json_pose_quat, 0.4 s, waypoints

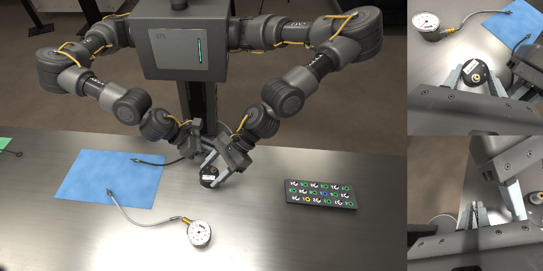R 483 165 16, -18 71 -68, 97 24 0, 13. L 586 168 33, 40 -60 -69, -83 -56 0, 56. Camera 917 230 619, -62 -13 -77, -14 99 -6
{"right": {"position": [0.483, 0.165, 0.016], "rotation": [0.315, -0.566, -0.721, -0.245], "gripper": 0.013}, "left": {"position": [0.586, 0.168, 0.033], "rotation": [0.184, 0.813, -0.432, 0.345], "gripper": 0.056}}

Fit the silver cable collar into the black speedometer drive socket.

{"right": {"position": [0.497, 0.162, 0.095], "rotation": [0.253, -0.383, -0.835, -0.304], "gripper": 0.000}, "left": {"rotation": [0.184, 0.813, -0.431, 0.344], "gripper": 0.042}}
